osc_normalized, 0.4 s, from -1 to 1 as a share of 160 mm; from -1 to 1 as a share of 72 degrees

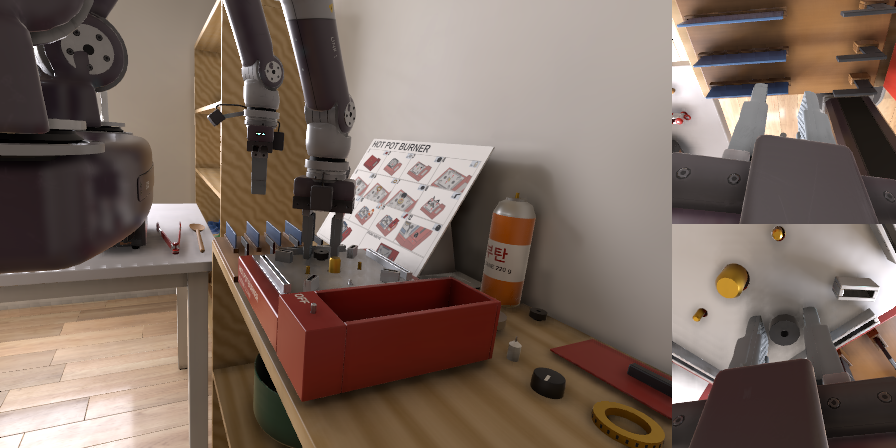R 404 83 74, 0 0 -100, -86 52 0, 34. L 349 301 151, -1 0 -100, -26 -97 0, 30. Base. Camera 158 -492 262, 41 88 -22, 91 -41 7

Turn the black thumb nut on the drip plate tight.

[0.000, 0.004, -0.002, 0.005, -0.003, 0.617, 0.28, 0.000, 0.000, 0.000, 0.000, 0.000, 0.000, 0.37, 0.000, 0.000, 0.000]
